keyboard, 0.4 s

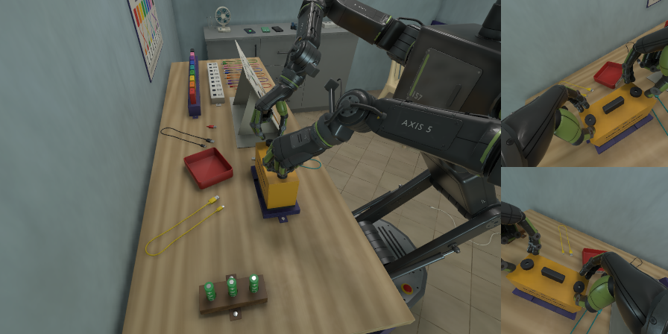R 58 404 594, 7 95 -30, -99 2 -16, 36, tips 15 21 124, 23 72 125, 6 72 125, -10 40 66, -21 39 60. L 83 401 455, -1 96 29, 100 0 5, 36, tips 15 -21 124, 24 -72 125, 6 -73 125, -10 -40 66, -21 -39 60. Base. Camera 566, 0 67 74, 100 0 0

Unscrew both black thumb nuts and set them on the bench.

R> d1 f12 s1 i1 e44 l1 L> a2 f10 s1 e25
